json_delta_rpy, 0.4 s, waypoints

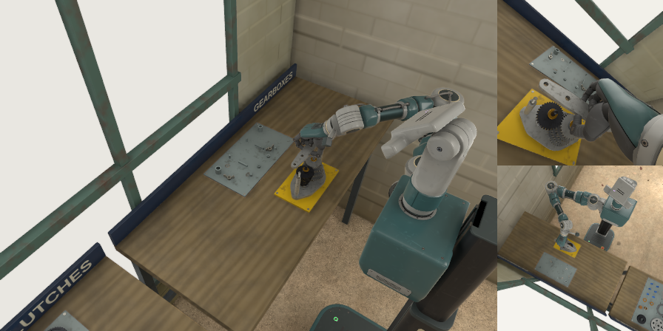R 432 -252 145, 4 0 -100, 100 -1 4, 16, tips 18 25 107, 17 67 108, 6 45 63, -10 43 56, -22 42 51. Base. Camera 64 644 1091, 39 -56 -73, -82 -57 0

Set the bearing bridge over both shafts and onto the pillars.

{"arm": {"position": {"x": -18.9, "y": -0.8, "z": -6.0}, "rotation": {"roll": 0.1, "pitch": 0.5, "yaw": 0.1}, "grip": 0.01, "thumb": {"thumb_x": -0.6, "thumb_y": 7.0, "thumb_z": -2.3}, "index": {"index_x": 1.2, "index_y": -9.0, "index_z": -3.5}, "middle": {"middle_x": 0.0, "middle_y": 0.1, "middle_z": 0.0}, "ring": {"ring_x": -0.1, "ring_y": 0.3, "ring_z": -0.1}, "little": {"little_x": 0.7, "little_y": -1.0, "little_z": 0.5}}, "base": {"forward": 0.1, "left": 0.0, "turn_left": 0.0}}
